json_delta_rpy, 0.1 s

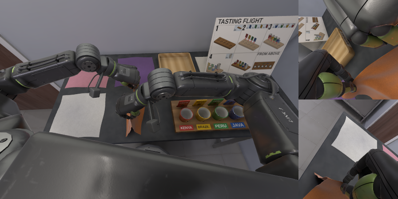R 237 115 113, 0 0 -100, -16 99 0, 0, tips 15 41 122, 16 54 124, 7 45 63, -10 43 56, -22 42 51. L 382 140 114, 26 3 -97, -16 99 -1, 0, tips 15 -42 126, 17 -55 126, 7 -45 62, -10 -43 56, -22 -42 50. Base. Head 10 60. Camera 88 13 539, 49 9 -87, 17 -98 0

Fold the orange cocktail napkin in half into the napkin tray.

{"right": {"position": {"x": -0.2, "y": 0.0, "z": 8.0}}, "left": {"position": {"x": -0.2, "y": 0.8, "z": 8.0}}}
